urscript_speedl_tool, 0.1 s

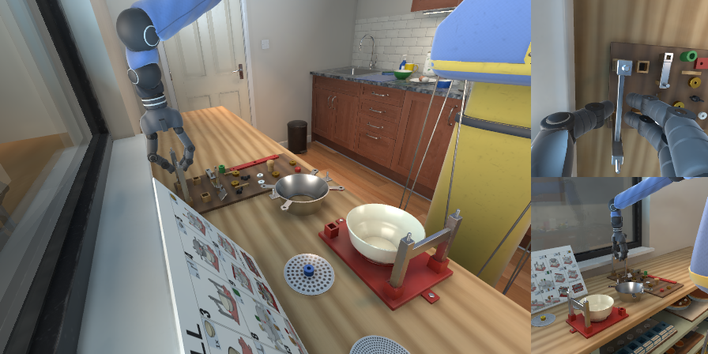R -293 329 691, 6 100 3, 89 -7 45, 15, tips 0 -19 176, 15 18 178, -15 18 178. Base. Camera 455, -3 49 87, 100 6 0

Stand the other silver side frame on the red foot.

speedl(in_tool([0.000, 0.000, 0.000, 0.00, 0.00, 0.00]), a=5)
rq_move(243)
set_thumb([0.000, 0.011, 0.000])
set_index([0.000, -0.022, 0.000])
set_middle([0.000, -0.022, 0.000])
set_base([0.000, 0.000, 0.00])
